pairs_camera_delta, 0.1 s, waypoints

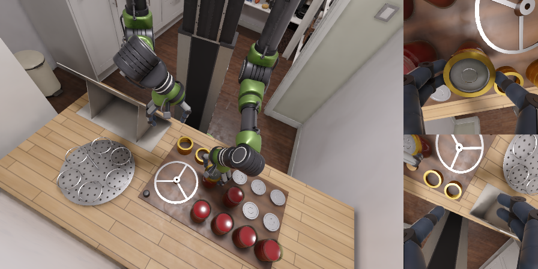R -109 -49 622, -15 54 83, -98 3 -20, 76, tips 0 -47 146, 12 46 147, -12 46 147. L 46 148 744, -15 54 83, -69 -66 31, 65, tips 0 41 145, 12 -41 146, -12 -41 146. Base. Camera 800, 15 -54 -83

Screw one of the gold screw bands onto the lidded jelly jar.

R: position x=+14 y=+21 z=+10 rotation rx=+0.1 ry=-0.1 rz=+0.1 grip=+1 thumb thumb_x=+0 thumb_y=+0 thumb_z=+0 index index_x=+0 index_y=+0 index_z=+0 middle middle_x=+0 middle_y=+0 middle_z=+0 | L: position x=-1 y=+1 z=+3 rotation rx=+0.2 ry=+0.0 rz=-0.1 grip=-14 thumb thumb_x=+0 thumb_y=+1 thumb_z=+0 index index_x=+0 index_y=+1 index_z=+0 middle middle_x=+0 middle_y=+1 middle_z=+0 | base forward=+1 left=+0 turn_left=+0.0
